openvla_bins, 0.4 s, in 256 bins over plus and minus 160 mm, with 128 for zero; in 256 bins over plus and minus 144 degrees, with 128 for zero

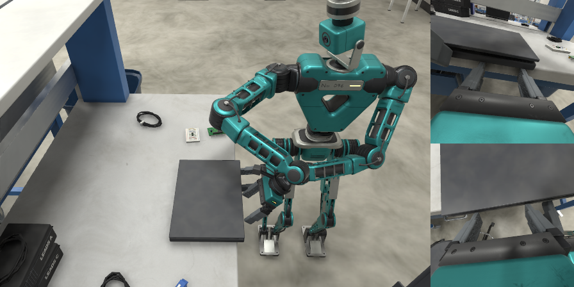R 109 205 1061, -63 58 52, 1 -66 75, 94. L 96 132 1190, -99 10 11, 2 -66 75, 71. Camera 870, -1 -75 -66

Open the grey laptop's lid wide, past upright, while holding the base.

126 126 126 128 128 128 255 128 127 128 128 128 128 192
